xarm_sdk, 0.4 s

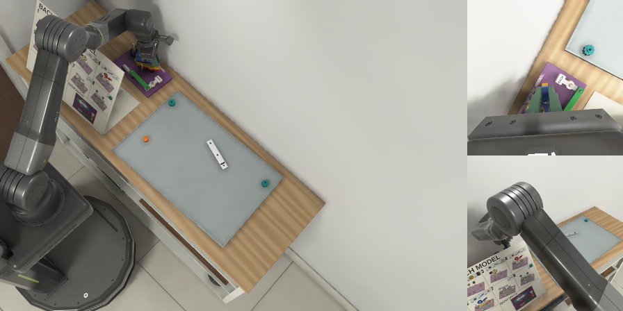R 709 131 938, 11 -16 -98, -83 -56 0, 13. Base. Camera 96 -619 2376, 35 18 -92, 67 -73 11
arm.set_servo_cartesian([708.5, 131.2, 937.8, -179.8, -10.9, -56.2])
arm.set_gripper_position(100)
base.move(0.0, 0.0, 0.0)

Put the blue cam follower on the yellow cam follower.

arm.set_servo_cartesian([708.5, 131.1, 922.0, -179.9, -10.9, -56.2])
arm.set_gripper_position(1)
base.move(0.2, 0.2, 0.0)
